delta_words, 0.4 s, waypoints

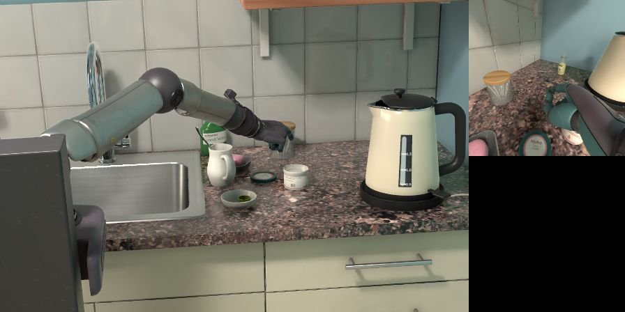R 84 639 2002, 4 82 57, 96 -18 20, 0, tips 33 78 94, 29 110 122, 5 40 64, -10 37 59, -22 38 55. Camera 920, -1 31 95, 100 3 0

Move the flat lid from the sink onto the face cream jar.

R left 25 down 10 away 1 tipnear 1 cw 6 tipleft 10t500500500i500501500m500500500r500500500l500500500
